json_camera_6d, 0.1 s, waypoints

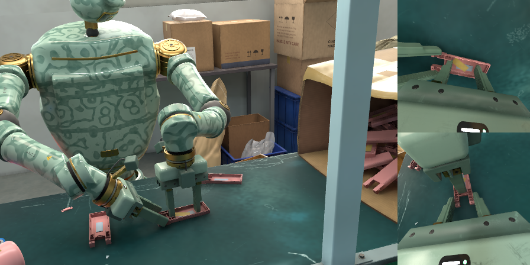R -91 187 878, 75 47 47, 37 29 -88, 43. L -33 179 901, 6 94 33, 92 -18 34, 51. Camera 481, -5 -94 -33
{"right": {"position": [-0.091, 0.187, 0.878], "rotation": [0.553, -0.832, -0.044, 0.367, 0.290, -0.884], "gripper": 0.043}, "left": {"position": [-0.033, 0.179, 0.901], "rotation": [-0.375, -0.286, 0.882, 0.925, -0.178, 0.336], "gripper": 0.051}}

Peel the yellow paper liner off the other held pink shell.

{"right": {"position": [-0.091, 0.187, 0.879], "rotation": [0.565, -0.824, -0.046, 0.363, 0.298, -0.883], "gripper": 0.033}, "left": {"position": [-0.031, 0.181, 0.902], "rotation": [-0.376, -0.287, 0.881, 0.925, -0.175, 0.338], "gripper": 0.046}}
